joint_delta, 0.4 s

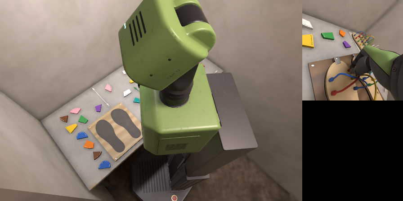R joints -52 41 89 -64 129, 3 -524 53, -15 -2 -99, -25 -97 6, 0, tips 11 41 125, 16 56 127, 7 44 67, -10 42 59. Torso joints 916. Base. Camera 125 222 1105, -5 -49 -87, -100 8 1

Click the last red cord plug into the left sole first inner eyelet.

R511494483513492500t504509498i502488497m500500500r500500500
